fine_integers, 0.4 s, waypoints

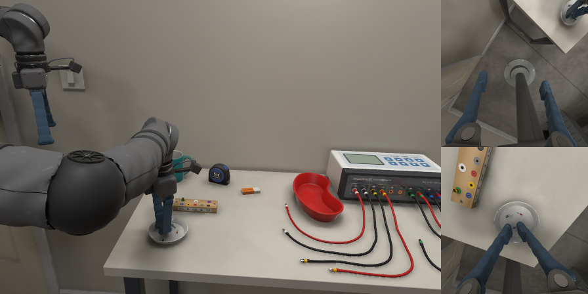R 567 -264 845, 0 0 -100, -24 -97 0, 12. L 416 11 1074, 0 0 -100, -35 -94 0, 124. Camera 202 -815 1347, 67 64 -39, 70 -72 2
56732,-26379,84513,-31146,3766,50,1200,41578,1061,107434,30898,-5610,-3,12400

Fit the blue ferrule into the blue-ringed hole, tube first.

56895,-26402,84437,-31006,-5143,-27,1200,41569,1061,107434,30898,-5612,-10,12400
